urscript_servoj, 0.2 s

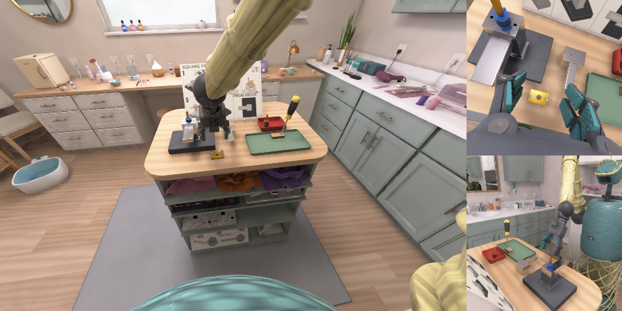R joints 158 0 33 118 123 27 71, 677 24 112, 49 6 -87, 10 -99 -1, 73. Torso joints 503. Base. Camera 131 -33 463, 76 -2 -65, -4 -100 -2
servoj([2.7643, -0.0051, 0.5678, 2.0519, 2.1393, 0.4718, 1.2333])
rq_move(88)
set_torso([0.503])
set_base([0.000, 0.000, 0.0000])

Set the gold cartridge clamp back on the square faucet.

servoj([2.7544, -0.0609, 0.5292, 2.0714, 2.1183, 0.3987, 1.2778])
set_base([0.000, 0.000, -0.0006])
